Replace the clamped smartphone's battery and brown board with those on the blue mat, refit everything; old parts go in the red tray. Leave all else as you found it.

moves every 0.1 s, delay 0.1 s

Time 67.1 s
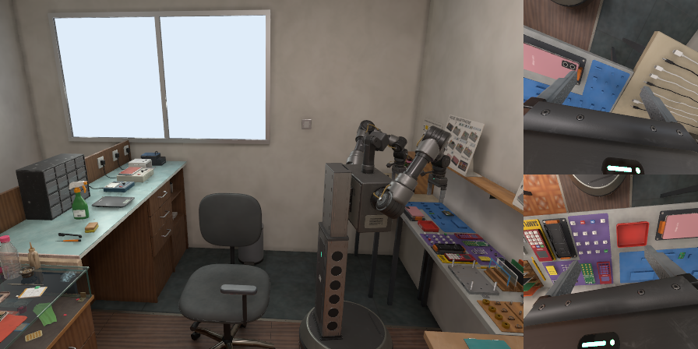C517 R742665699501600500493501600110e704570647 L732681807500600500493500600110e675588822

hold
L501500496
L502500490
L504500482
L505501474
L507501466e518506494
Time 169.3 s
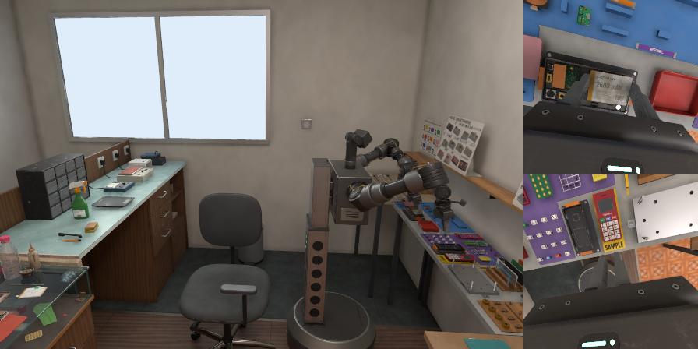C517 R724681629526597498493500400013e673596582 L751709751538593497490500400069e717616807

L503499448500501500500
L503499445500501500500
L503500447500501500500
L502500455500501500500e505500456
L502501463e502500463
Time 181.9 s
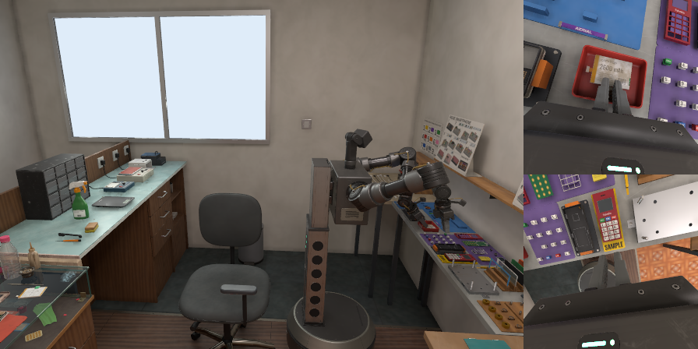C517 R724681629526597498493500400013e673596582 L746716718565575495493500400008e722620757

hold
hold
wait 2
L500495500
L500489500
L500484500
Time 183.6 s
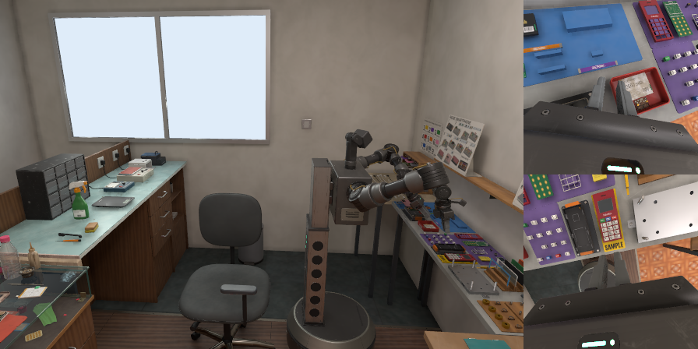C517 R725681629526597498493500400013e673596582 L758707736556571457439500420035e712632826

L526499536495535497500e469517546
L527499539494537496500e480511527
L527499539494536497500
L525500537495534498500
L523500533496531499500
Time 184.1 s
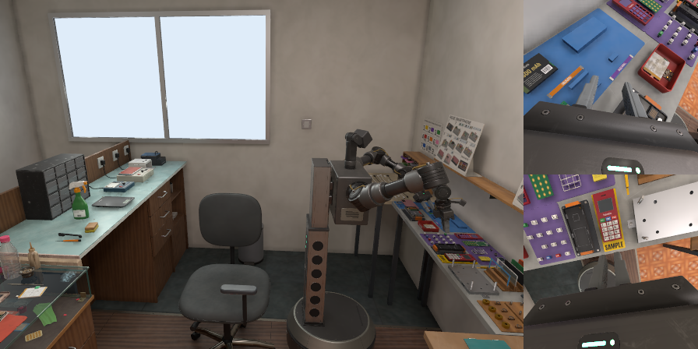C517 R724681629526597498493500400013e673596582 L770707753527564429407500464042e704637838

L519500527496527500500
L514501520497520500500
L509503513498514500500
L505504507499508500500
hold
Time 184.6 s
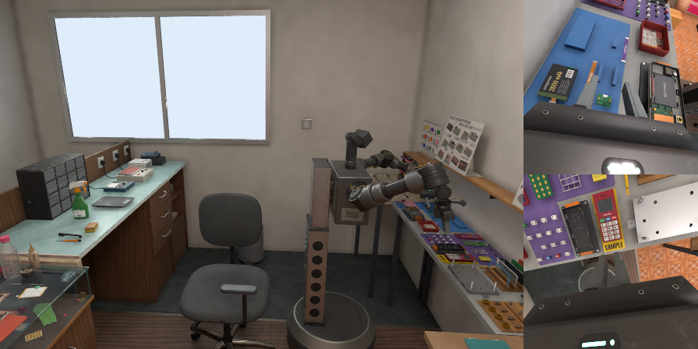C517 R725681629526597498493500400013e673596582 L779707767495559420400500506042e714641825

hold
hold
hold
hold
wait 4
L500507500500500500472
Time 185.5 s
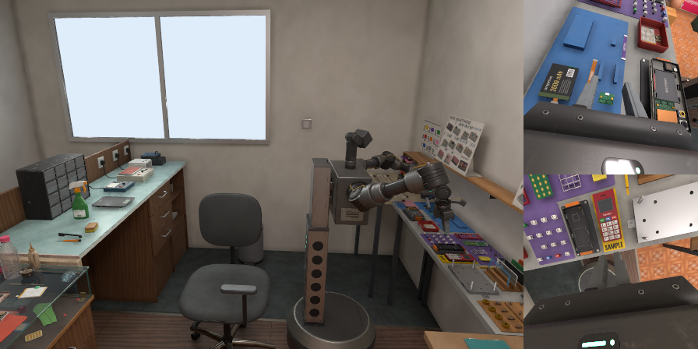C517 R724681629526597498493500400013e673596582 L780708767493559420400500509042e715642823

L500514500500499500500
L500519500500498500500
L500518501500497500500
L500514500
L500508500
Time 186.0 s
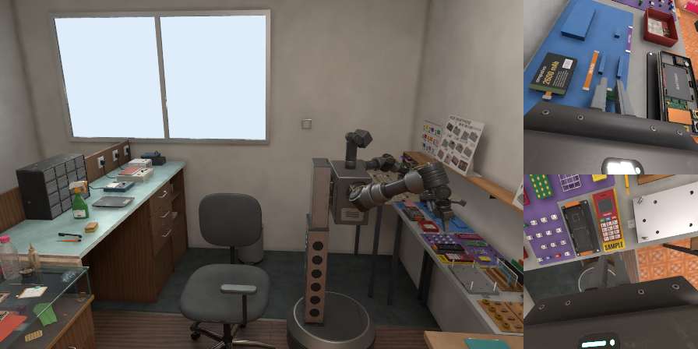C517 R725681629526597498493500400013e673596582 L780716767495559420400500506014e715646823

hold
hold
L500501500500500500493
hold
hold
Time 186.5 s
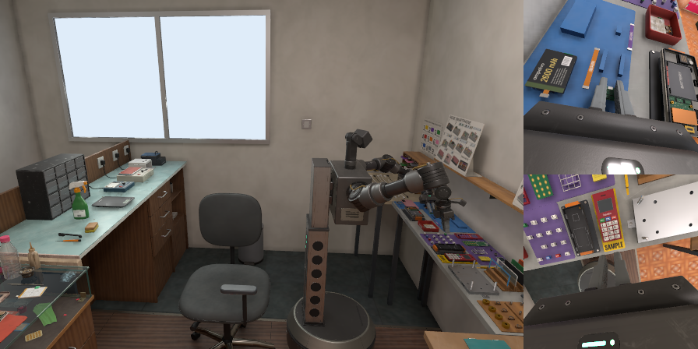C517 R724681629526597498493500400013e673596582 L780717767496559419400500506011e715647823

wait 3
L500499500
L499496500
L499491500
L498486498
L491480493
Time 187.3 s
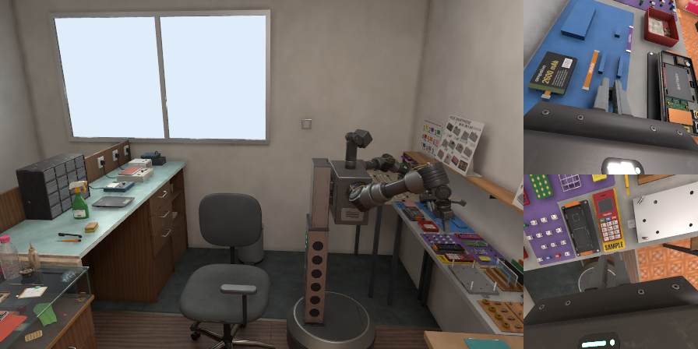C517 R725681629526597498493500400013e673596582 L780714767496559419400500506008e715646823

L483478487500501500500
L471483479
L462491472500501500500
L457496468500501500500
L458498468500502500500
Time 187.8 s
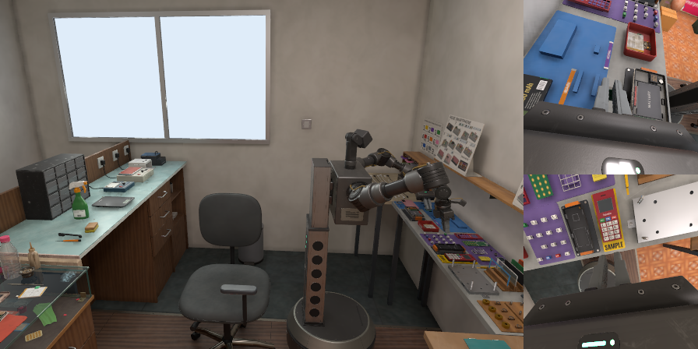C517 R724681629526597498493500400013e673596582 L764707755495559420400501507008e708637833

L463501473
L471503478
L481506486
L488507492
L494505496
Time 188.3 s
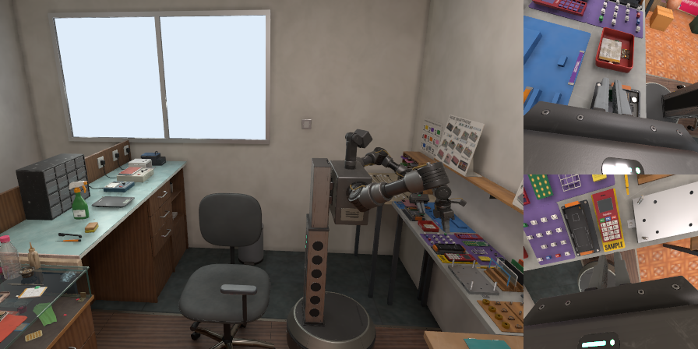C517 R724681629526597498493500400013e673596582 L751709745494559420400500508008e706638835

hold
L500500500500501500500
hold
hold
L500503500
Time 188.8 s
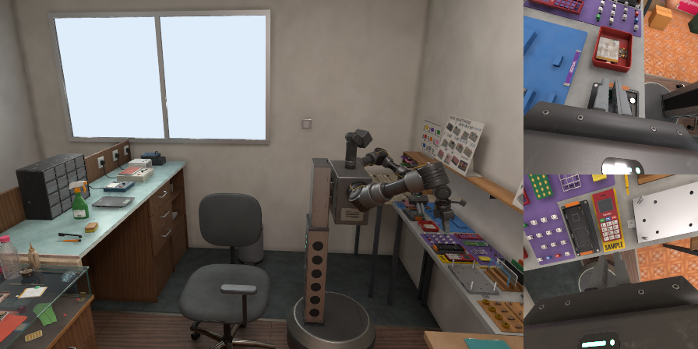C517 R725681629526597498493500400013e673596582 L750709745493559420400500509008e706638835

L500505500
L500505500
L500502499
L500501499
L500501499
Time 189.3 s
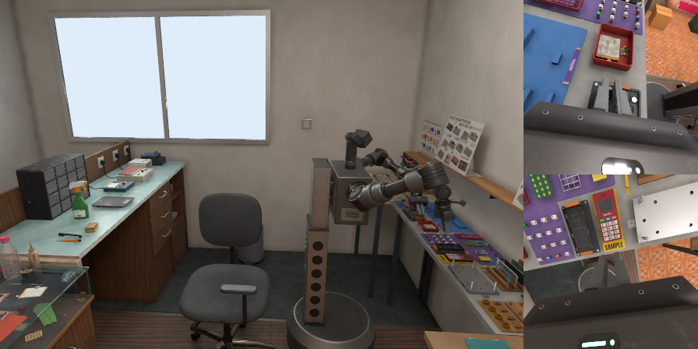C517 R725681629526597498493500400013e673596582 L751711744493559420400500509008e707639835

L500502500
L499501501
hold
L500500500500500500503
L500500500
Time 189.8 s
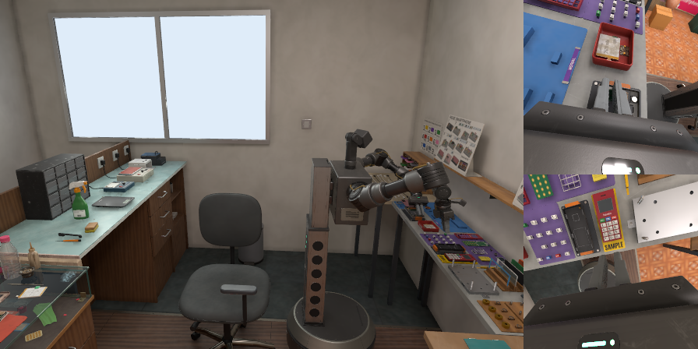C517 R724681629526597498493500400013e673596582 L750711745493559420400500509008e707639835

hold
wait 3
L500494500
L501489500500498500500
L509487503501492500500
L518490507503485500500e494492506
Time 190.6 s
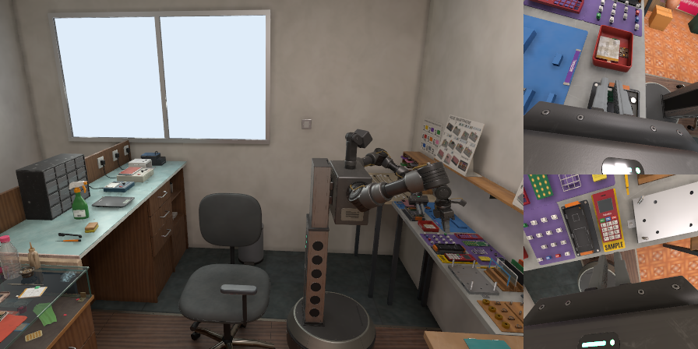C517 R725681629526597498493500400013e673596582 L751709745495559420400500507011e705638836

L528494511504477500500e493493507
L535498513505471501540
L540501515506467502540
L544500515507464503540
L545500515507463503540
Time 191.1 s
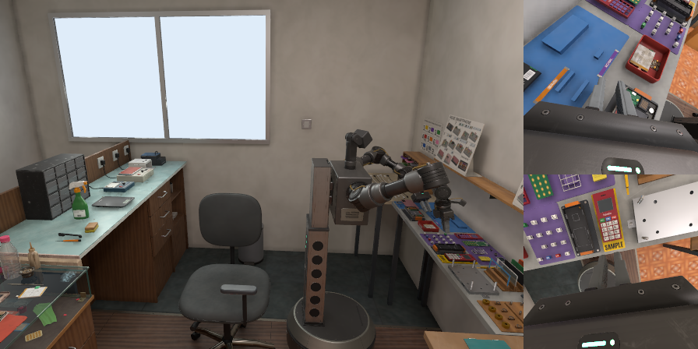C517 R724681629526597498493500400013e673596582 L765707750525566429406500466027e703636838

L545500516506463504537
L545500516505463505500
L544500515505463505500e523488464
L543500515505465505500e524487458
L540500514504467506500
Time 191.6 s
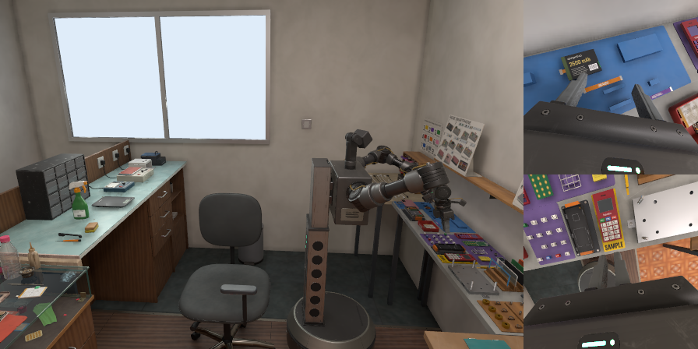C517 R725681629526597498493500400013e673596582 L791707759557576468451499413078e714630823

L534501512502471505500
L527502509502476504500
L518505507501484503500
L510507504501491502500
L504505502
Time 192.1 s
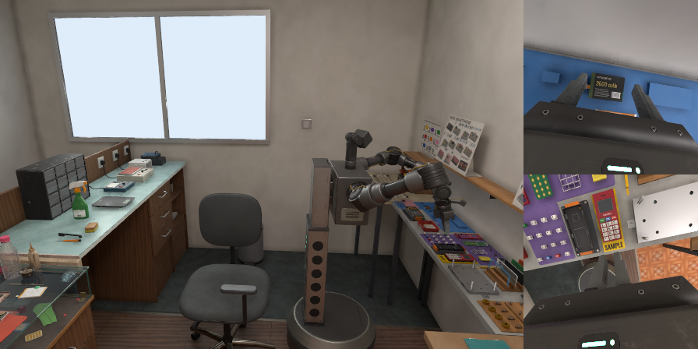C517 R725681629526597498493500400013e673596582 L805708764559580493489499401078e721631808

L501502500
L500500500500499500500
hold
L500500500500500500500
L500502500
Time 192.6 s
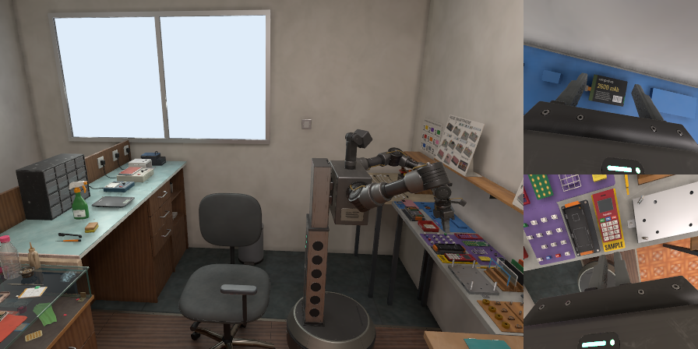C517 R724681629526597498493500400013e673596582 L806709765559581496493500400078e721632806

L501508500
L502513499
L501513499
L501509499
L500505500
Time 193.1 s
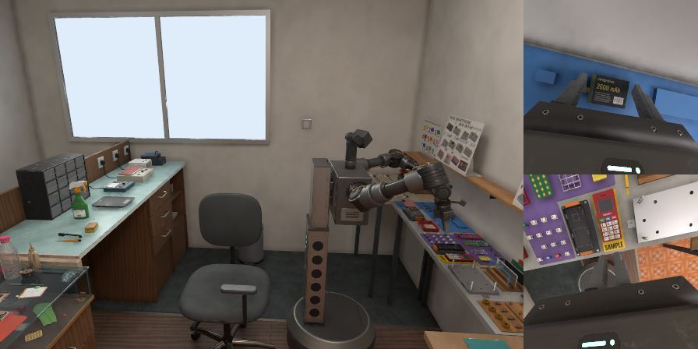C517 R725681629526597498493500400013e673596582 L806714765558581496493500400078e722635805

hold
hold
L500500500500500500486
hold
hold
hold
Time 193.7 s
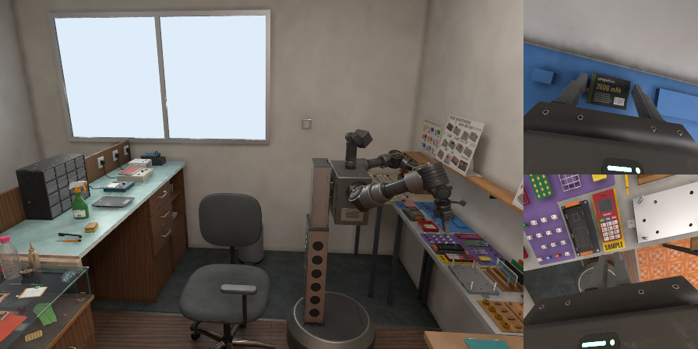C517 R725681629526597498493500400013e673596582 L806715765558581496493500400069e722635805

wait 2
L500498500500500500494
L500496500
L499492500
L497489500
L489485500
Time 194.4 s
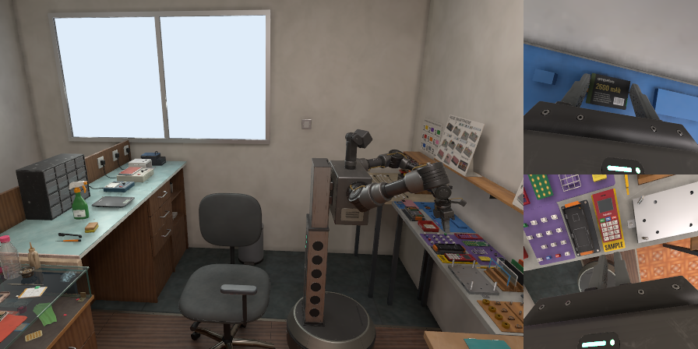C517 R725681629526597498493500400013e673596582 L806714765558581496493500400069e722634805

L480484499
L467487498501501501500
L457493497e491484516
L451497497501500502500
L447500497501500502500
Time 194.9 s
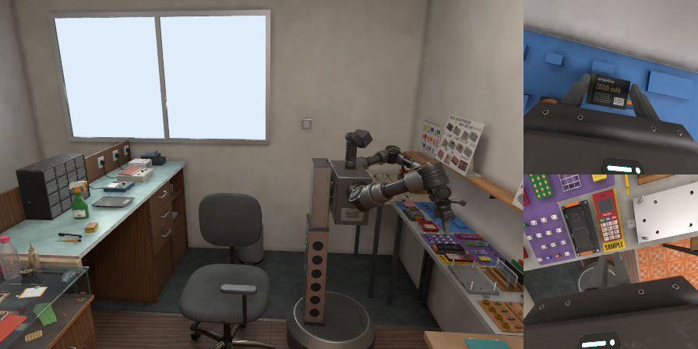C517 R725681629526597498493500400013e673596582 L794707764558581496492501400069e719628812

L446501498502500502500
L446501498502500502500
L448501497501500502500
L452501497501501502500e498489498
L459501497501500502500
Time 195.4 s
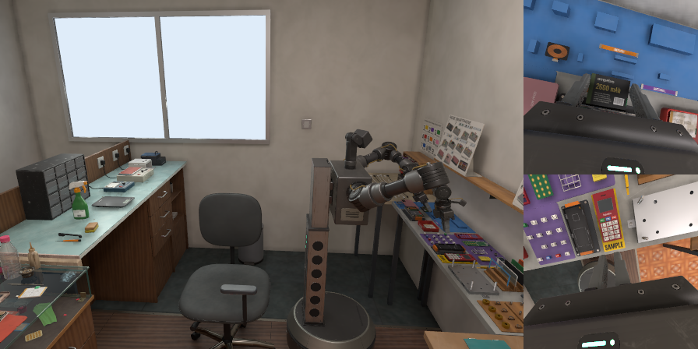C517 R724681629526597498493500400013e673596582 L764707762556583498492502400069e715622818

L467502498501500502500
L476503499
L485504499
L493503500
hold
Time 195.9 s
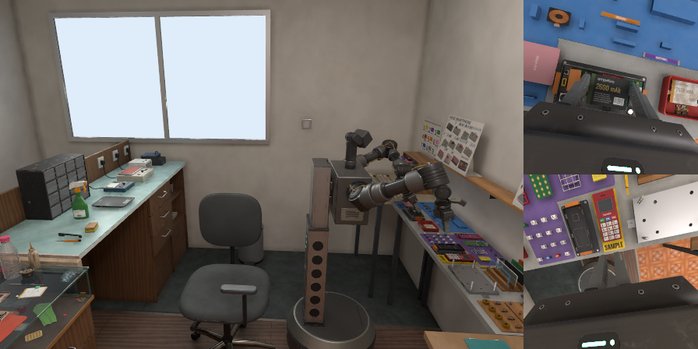C517 R724681629526597498493500400013e673596582 L751708761555584498491503400069e715620816

hold
hold
L500505499
L500509499
L501508499
L502503498
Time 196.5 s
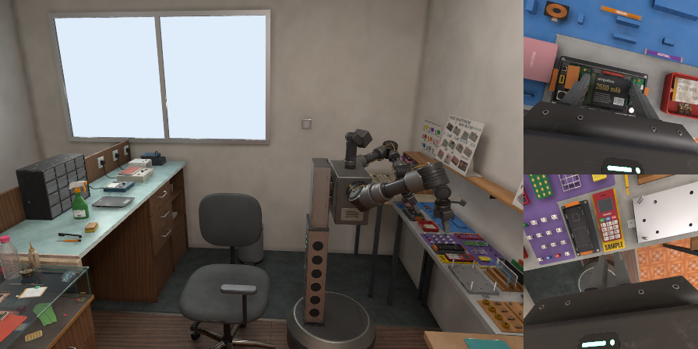C517 R724681629526597498493500400013e673596582 L750711761554584498492503400069e716622815

L501500498500500499500
L500500499499500498500
L500501500498500497500
L500501500497500498500
L500500501498500498500
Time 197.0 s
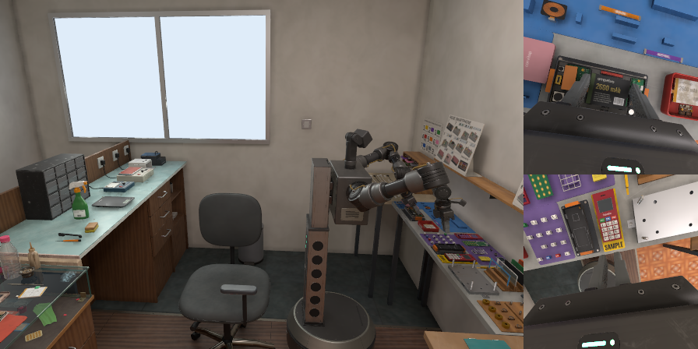C517 R724681629526597498493500400013e673596582 L751711761557582497492502400069e716624816

L500500501498500498500
hold
L500500500500500500510
L500500500500500500504
hold
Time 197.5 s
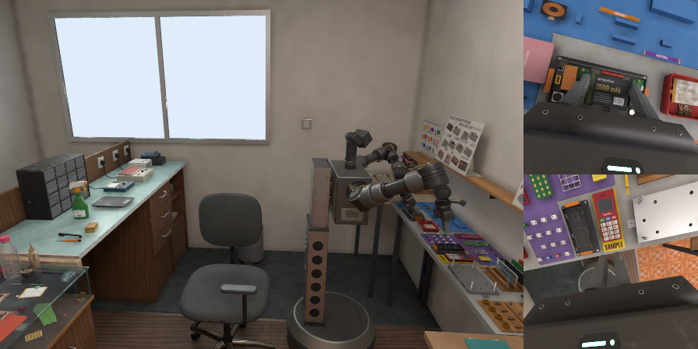C517 R724681629526597498493500400013e673596582 L751712761558581495492500400074e715625817

hold
hold
hold
hold
L500494500
L501489501
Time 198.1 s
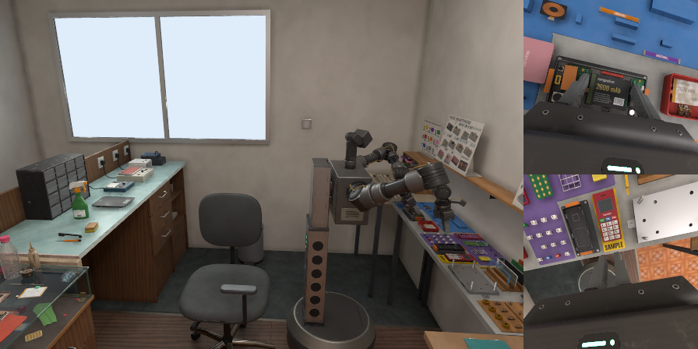C517 R725681629526597498493500400013e673596582 L751711761558581495492500400073e715625817

L507489508500500501500
L516492516
L524496525500500502500e485502526
L529499531501500503460
L533499534500500504460
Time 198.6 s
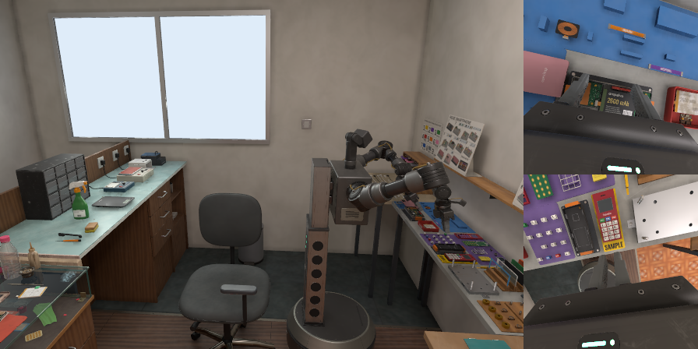C517 R725681629526597498493500400013e673596582 L760707770556583496492500400073e709624828

L535499534500500504460
L534500535500500503460
L531502532500500502468
L526503527500500502500
L520504521501500502500
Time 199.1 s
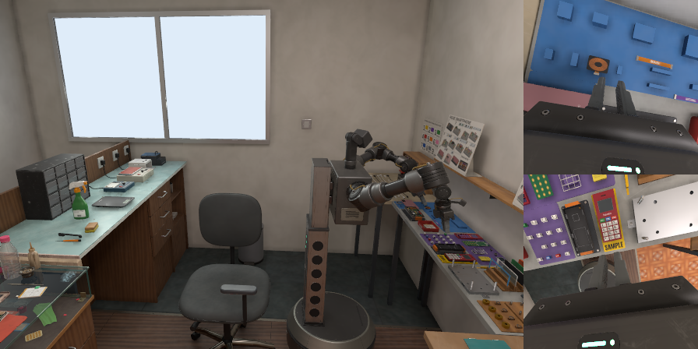C517 R724681629526597498493500400013e673596582 L775708786551586495491500400017e705627835

L513506513
L507508507
L503505503500500500500
hold
hold
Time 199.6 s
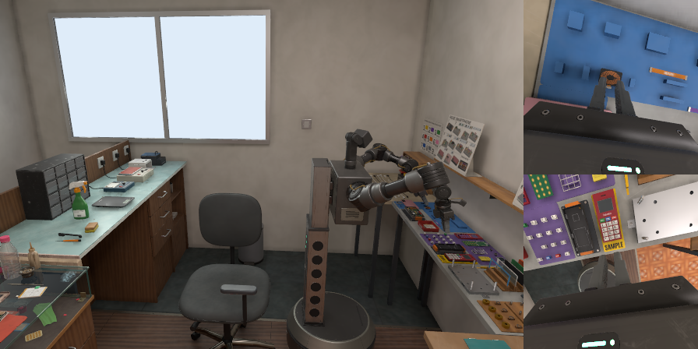C517 R725681629526597498493500400013e673596582 L780711791549587496491500400017e705630835

hold
hold
L500507500
L501514500
L500515500
L500511500500499500500
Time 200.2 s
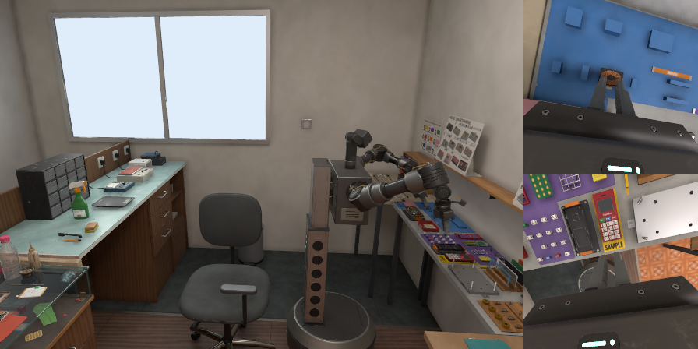C517 R725681629526597498493500400013e673596582 L780715791550587496491500400017e706632835

L500505500
hold
hold
L500500500500500500491
hold
hold
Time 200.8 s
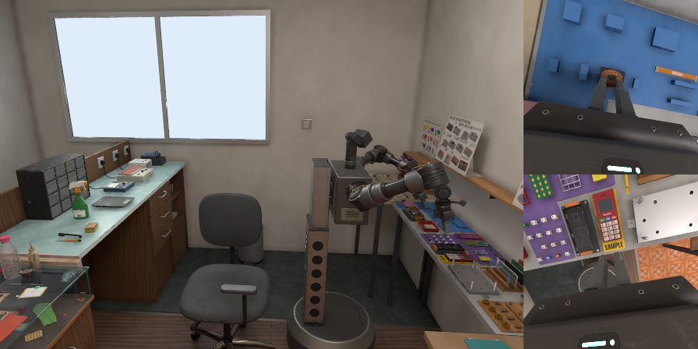C517 R724681629526597498493500400013e673596582 L780716791550587496492500400017e706633835

hold
hold
L499500500500500500497
Le500497499
hold
hold
